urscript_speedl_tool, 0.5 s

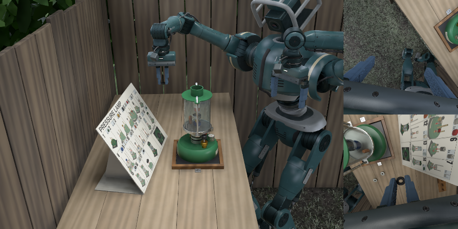R -60 584 1465, 0 100 0, -100 0 6, 19. L 371 549 1174, 0 100 0, -55 0 83, 110. Base. Camera 881, -2 45 89, 100 4 0

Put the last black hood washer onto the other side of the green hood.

speedl(in_tool([0.174, -0.144, -0.070, 0.00, 0.00, 0.00]), a=5) # right
rq_move(235) # right
speedl(in_tool([0.000, 0.000, 0.000, 0.00, 0.00, 0.00]), a=5) # left
rq_move(0) # left
set_base([0.000, 0.000, 0.000])
